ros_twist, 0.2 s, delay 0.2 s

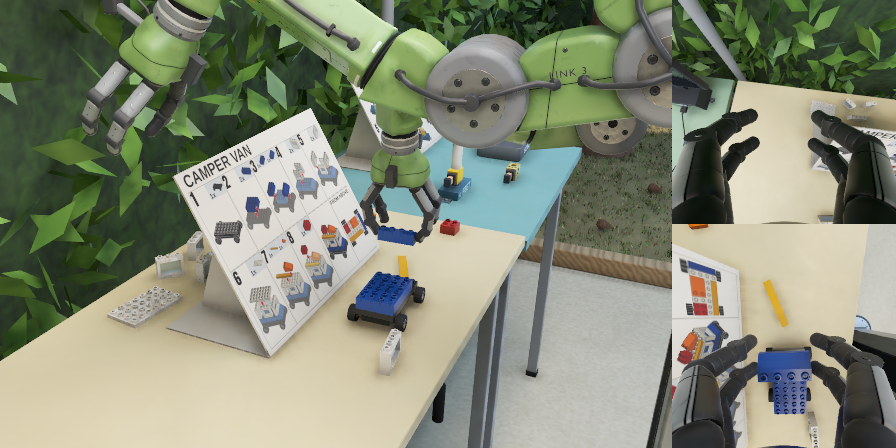R 373 -178 121, 1 -18 -98, -100 -4 0, 58, tips 18 -37 146, 18 37 147, -18 37 146, -18 -37 147. L 580 242 378, 56 6 -82, 10 -100 0, 59, tips 18 38 147, 18 -37 147, -18 -37 147, -18 38 147. Base. Camera -19 909 629, 39 -83 -40, -90 -43 0

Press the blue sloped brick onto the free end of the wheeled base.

right_twist: {linear: {x: -0.007, y: 0.010, z: -0.056}, angular: {x: 0.00, y: 0.00, z: 0.00}}
right_gripper: {position: 0.058}
right_thumb: {thumb_x: 0.000, thumb_y: 0.000, thumb_z: 0.000}
right_index: {index_x: 0.000, index_y: 0.000, index_z: 0.000}
right_middle: {middle_x: 0.000, middle_y: 0.000, middle_z: 0.000}
right_ring: {ring_x: 0.000, ring_y: 0.001, ring_z: -0.005}
left_twist: {linear: {x: 0.000, y: 0.000, z: 0.000}, angular: {x: 0.00, y: 0.00, z: 0.00}}
left_gripper: {position: 0.060}
left_thumb: {thumb_x: 0.000, thumb_y: 0.000, thumb_z: 0.000}
left_index: {index_x: 0.000, index_y: 0.000, index_z: 0.000}
left_middle: {middle_x: 0.000, middle_y: 0.000, middle_z: 0.000}
left_ring: {ring_x: 0.000, ring_y: 0.000, ring_z: 0.000}
cmd_vel: {linear: {x: 0.000, y: 0.000}, angular: {z: 0.00}}
